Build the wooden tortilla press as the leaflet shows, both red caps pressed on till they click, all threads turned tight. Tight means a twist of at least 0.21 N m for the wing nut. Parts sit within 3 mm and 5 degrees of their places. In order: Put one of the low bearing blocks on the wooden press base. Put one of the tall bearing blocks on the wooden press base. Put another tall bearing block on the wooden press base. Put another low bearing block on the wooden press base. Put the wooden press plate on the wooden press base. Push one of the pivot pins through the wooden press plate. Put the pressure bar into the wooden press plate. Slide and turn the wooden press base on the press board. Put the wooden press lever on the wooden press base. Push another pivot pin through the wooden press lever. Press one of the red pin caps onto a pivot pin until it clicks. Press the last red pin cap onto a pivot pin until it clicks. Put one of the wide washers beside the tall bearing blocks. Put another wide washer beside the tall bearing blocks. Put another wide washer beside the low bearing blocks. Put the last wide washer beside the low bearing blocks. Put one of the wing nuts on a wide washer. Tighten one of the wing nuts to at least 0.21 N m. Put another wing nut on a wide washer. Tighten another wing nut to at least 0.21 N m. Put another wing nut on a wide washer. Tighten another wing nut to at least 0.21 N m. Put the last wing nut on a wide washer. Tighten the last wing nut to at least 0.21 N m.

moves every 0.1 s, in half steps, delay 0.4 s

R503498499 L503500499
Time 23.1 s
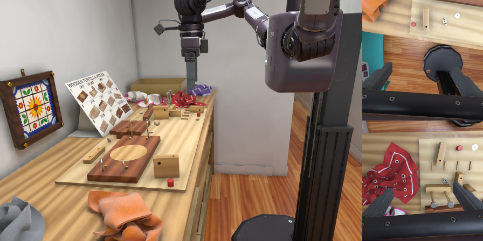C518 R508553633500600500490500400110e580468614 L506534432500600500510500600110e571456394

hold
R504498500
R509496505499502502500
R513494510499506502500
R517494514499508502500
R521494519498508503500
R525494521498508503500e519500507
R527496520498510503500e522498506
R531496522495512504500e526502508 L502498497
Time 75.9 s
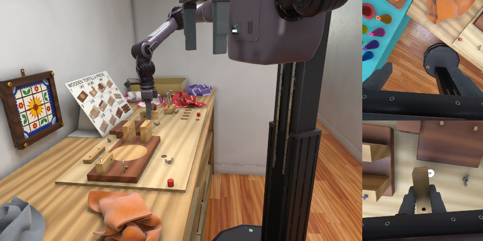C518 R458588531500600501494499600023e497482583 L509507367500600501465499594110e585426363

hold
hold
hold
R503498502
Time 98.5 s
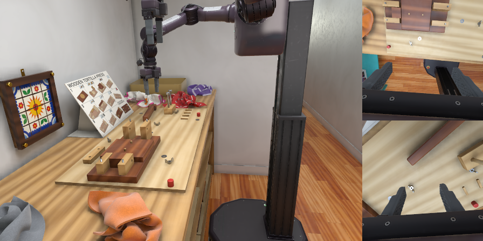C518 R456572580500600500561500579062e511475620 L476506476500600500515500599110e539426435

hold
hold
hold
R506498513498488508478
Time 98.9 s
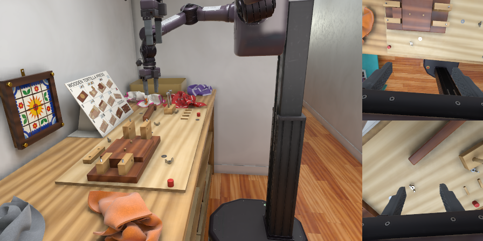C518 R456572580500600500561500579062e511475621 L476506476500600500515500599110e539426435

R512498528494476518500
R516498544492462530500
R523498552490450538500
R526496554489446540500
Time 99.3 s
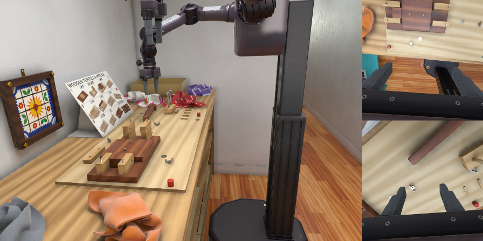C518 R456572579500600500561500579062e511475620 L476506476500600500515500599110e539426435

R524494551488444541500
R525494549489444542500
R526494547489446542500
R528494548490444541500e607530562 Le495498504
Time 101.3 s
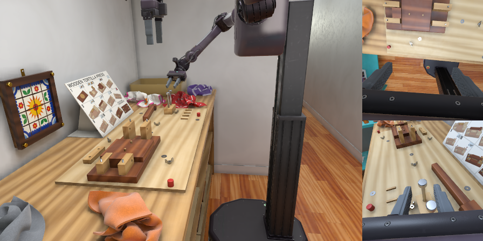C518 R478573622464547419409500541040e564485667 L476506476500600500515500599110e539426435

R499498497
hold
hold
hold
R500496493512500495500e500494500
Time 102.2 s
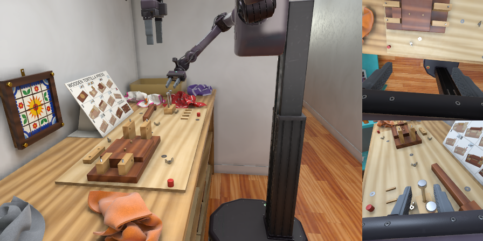C518 R478573622464548420409500541040e564485667 L476506476500600500515500599110e539426435

R486528464
R490524473
R494512483500500500500
R498504492
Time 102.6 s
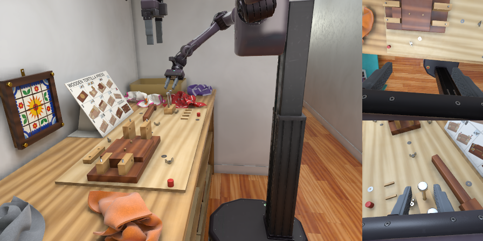C518 R476575617469564430409500541040e563483667 L476506476500600500515500599110e539426435

hold
hold
R503498499500500500460
hold
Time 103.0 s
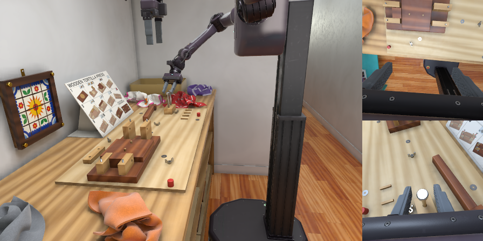C518 R473579612469564430409500541040e557485665 L476506476500600500515500599110e539426435

hold
hold
hold
hold
hold
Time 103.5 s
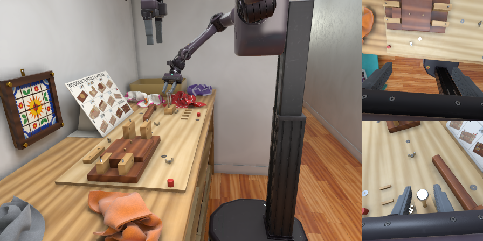C518 R473579612469564430409500541040e557485665 L476506476500600500515500599110e539426435

hold
R503474499
R503444499
R501414498
R502394497
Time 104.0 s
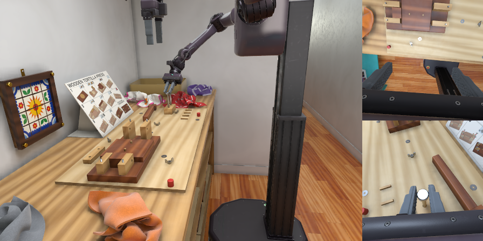C518 R473580612469564430409500541021e557485665 L476506476500600500515500599110e539426435

R504384498
R504382498
R501382498
R501384498
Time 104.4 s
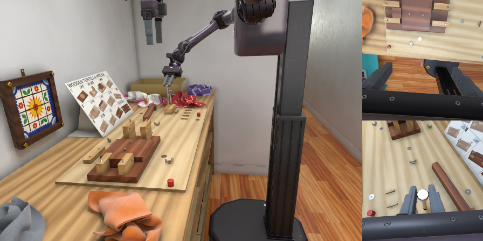C518 R473566612469564430409500541021e562481667 L476506476500600500515500599110e539426435

R501384498
R502384497e505474499
R502384497e499472497
R502384497e493474496
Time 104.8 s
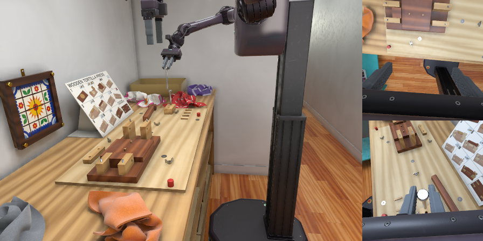C518 R473541612469564430409500541021e570476668 L476506476500600500515500599110e539426435

R502394497e490474497
R501408498
R501434498
R501458498
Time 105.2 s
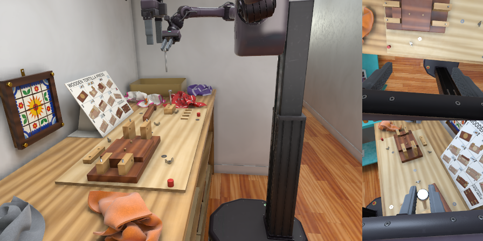C518 R473519612469564430409500541021e573471669 L476506476500600500515500599110e539426435

R501480498
R503492499
hold
hold
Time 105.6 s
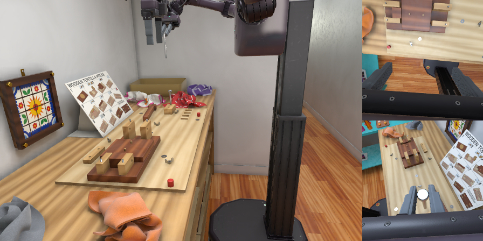C518 R473500611469564430409500541021e572467668 L476506476500600500515500599110e539426435

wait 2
B500501502
B502503509
B503506519
B505509530
B506513539
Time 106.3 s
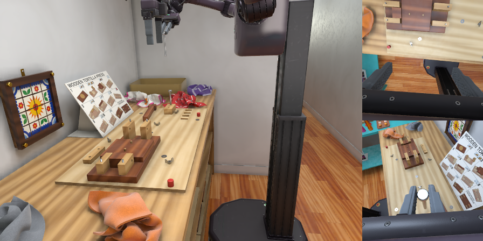C518 R473497612469564430409500541021e572466668 L476506476500600500515500599110e539426435

B507516548
B508518556
B509520563
B510522568
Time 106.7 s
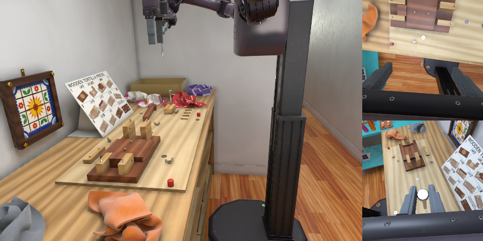C518 R468497604473564428407500536021e563466664 L478506469500600500510500599110e543426430

B510524573
R504498498 B511525577
B511526579
B511526579
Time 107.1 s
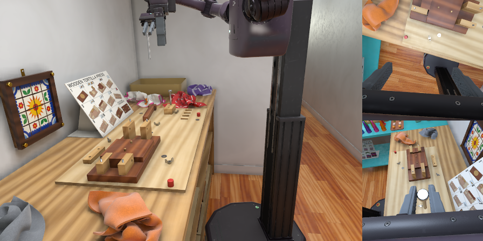C518 R454497575485564425402500520021e538466651 L486506443500600500493500600110e557426416

B511526578
B510525576
B510524573
B510522569
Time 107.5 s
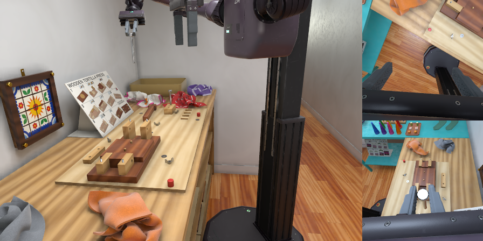C518 R443497532503564423400500497021e507466625 L504506412500600500471500596110e580426402

B509520562
B508518555
B507515547
B506512539
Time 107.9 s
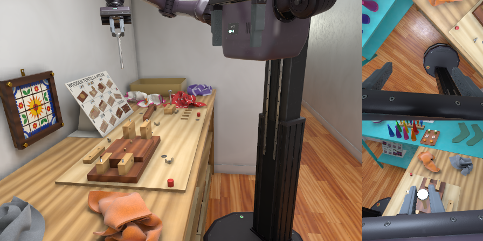C518 R442497487521564426404500473021e483466593 L530506384500600500449500586110e606426392

B504510530
B503507520
B501503509
hold
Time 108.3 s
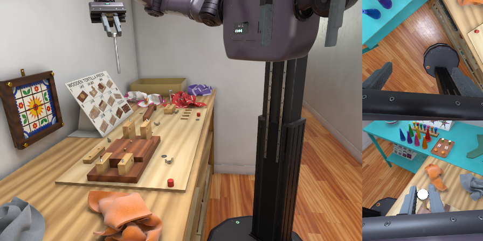C518 R448497454533564431410500457021e470466566 L553506368500600500435500576110e625426390

hold
hold
hold
hold
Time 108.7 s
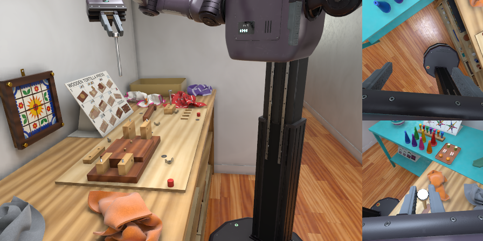C518 R453497442537564433413500451021e466466555 L562506363500600500430500572110e633426390

hold
hold
hold
hold
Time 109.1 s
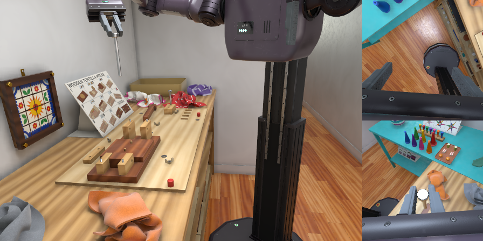C518 R452497444537564433413500452021e466466556 L561506365500600500430500572110e633426390

hold
R502506501e499504495 L502506501e494506499
R503516499e499514495 L503516499e494516499
R504524500e499526495 L504526500e494526499
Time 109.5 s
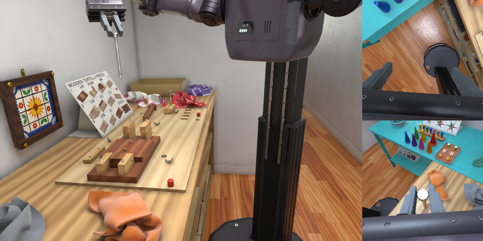C518 R452497443537564433413500451021e466466556 L562506364500600500430500572110e633426390

R503532502e498534496 L503534502e494534499
R503542502e498540496 L503544502e495540497
R502548501e498542496 L502550501e494544494
R502548501e498542496 L502548501e494544494
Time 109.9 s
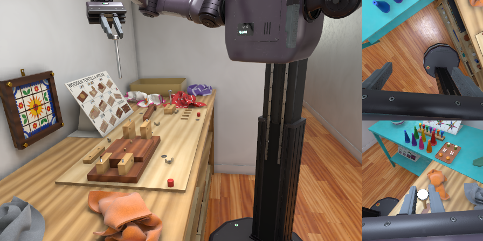C518 R452499443537564433413500452021e466468556 L562508364500600500430500572110e633428390

R502542501e498540496 L503542502e495542497
R503538502e498538496 L503540502e496540500
R503538502e499540495 L503540502e494540499
R504538500e497540494 L503540502e494540499
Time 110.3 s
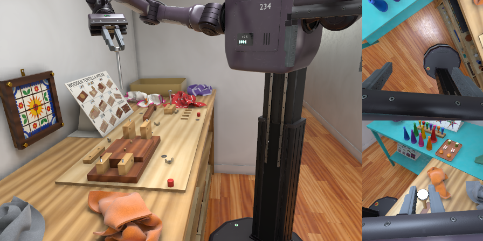C518 R452507443537564433413500451021e466476556 L562516364500600500430500572110e633437389

R502536501e497538494 L503538499e494538499
R502538501e498538496 L503540499e494538499
R503538502e498538496 L502538501e494538499
R503536502e498536496 L503536502e494538499
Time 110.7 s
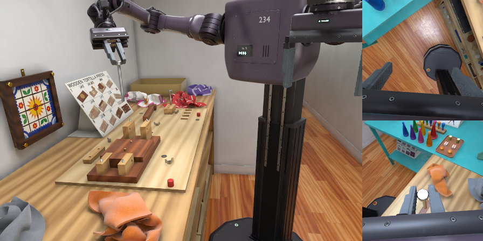C518 R452518443537564433413500451021e466486556 L562527364500600500430500572110e633446389

R503538502e499536495 L503538502e494538499
R503536499e499538495 L502538501e494538499
R503536499e497538494 L502538501e494540499
R502540501e498540496 L502540501e495540497
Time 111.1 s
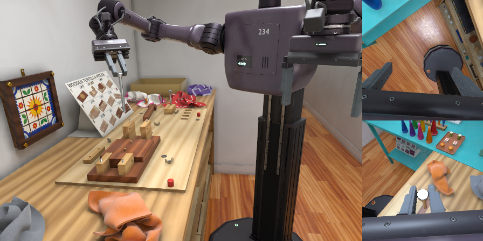C518 R452527443537564433413500451021e466495556 L562536364500600500430500572110e633455389

R503538502e498538496 L503538502e496538500
R503536502e498536496 L503538502e496538500
R502534501e499536495 L504538500e494538499
R502536501e499538495 L503538499e494540499
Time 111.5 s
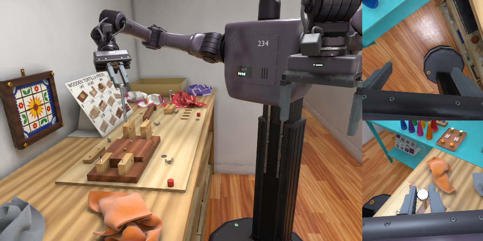C518 R452536443537564433413500451021e466503556 L562545364500600500430500572110e633464389

R502538501e498540496 L502538501e494540499
R502536501e498538496 L502536501e494538499
R503528502e499534495 L502528501e495534501
R503518502e499524495 L503518502e494526503
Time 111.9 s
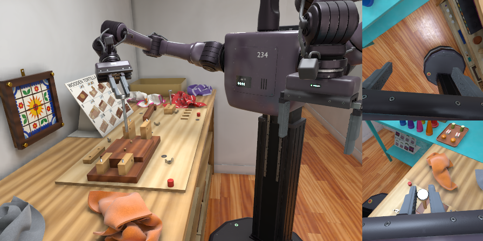C518 R452543443537564433413500451021e466512556 L562552364500600500430500572110e633472389

Re499510495 L503508502
hold
hold
hold
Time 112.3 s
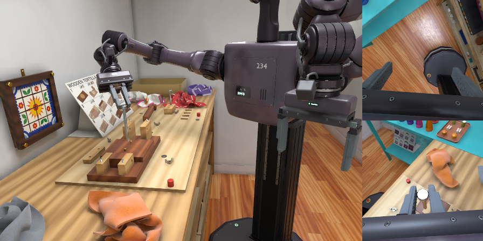C518 R452552443537564433413500452021e466520556 L562561364500600500430500572110e633481389

hold
R515502502512492507500
R529504503523484516500
R544506500536474525500
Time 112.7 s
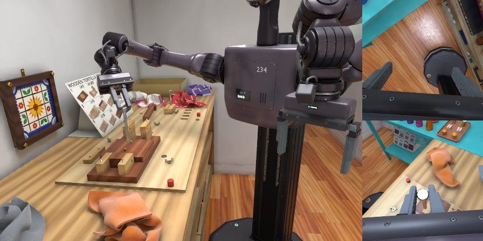C518 R452553443537564433413500451021e466522556 L562562364500600500430500572110e633482390

R555506501546466533500e496404410
R556506502548464541500e518380404
R554504506546464545500e542372407
R552502507542464547500e561378406
